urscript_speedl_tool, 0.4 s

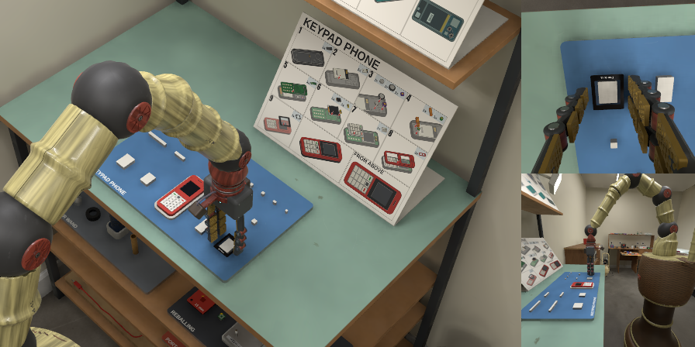R -20 1457 1059, 0 100 0, -73 -1 69, 49. Camera 1502, 3 76 65, 100 -3 0

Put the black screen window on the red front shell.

speedl(in_tool([-0.002, 0.000, 0.015, 0.00, 0.00, 0.00]), a=5)
rq_move(161)
